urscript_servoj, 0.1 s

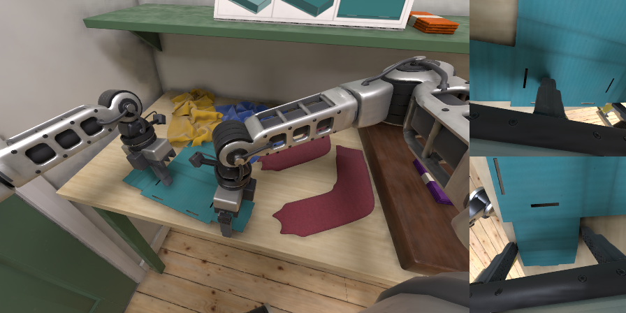R joints 86 35 -103 119 -100 78 28, 346 -99 14, 0 0 -100, 84 -55 0, 103. L joints 72 19 -76 75 -95 91 11, 475 41 31, -17 -18 -97, -67 -70 24, 0. Torso joints 353. Base. Head -19 45. Camera 118 -26 429, 68 -23 -70, -32 -95 0
servoj([1.5066, 0.6120, -1.8050, 2.0759, -1.7490, 1.3630, 0.4950]) # right
rq_move(17) # right
servoj([1.2575, 0.3269, -1.3246, 1.3168, -1.6511, 1.5845, 0.1939]) # left
rq_move(255) # left
set_torso([0.353])
set_base([0.000, 0.000, 0.0000])
set_head([-0.3229, 0.7778])

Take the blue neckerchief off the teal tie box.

servoj([1.5622, 0.6231, -1.7573, 2.0837, -1.6784, 1.4120, 0.4856]) # right
rq_move(23) # right
servoj([1.2332, 0.3194, -1.3391, 1.2938, -1.6695, 1.5548, 0.1711]) # left
set_base([0.000, 0.000, 0.0003])
set_head([-0.3241, 0.7772])
